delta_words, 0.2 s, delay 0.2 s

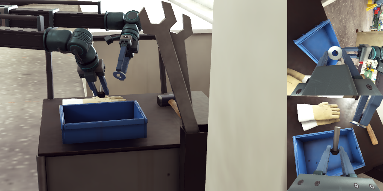R -143 483 1538, 20 82 53, 98 -15 -13, 27. L -80 436 1613, -18 62 -76, -15 -78 -60, 43. Camera 1314, 0 31 95, 100 0 0

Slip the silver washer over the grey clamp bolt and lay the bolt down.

R right 1 up 5 near 5 tipaway 5 cw 12 tipleft 7 close 27 L left 4 up 14 near 15 tipnear 5 cw 2 tipright 2 close 10
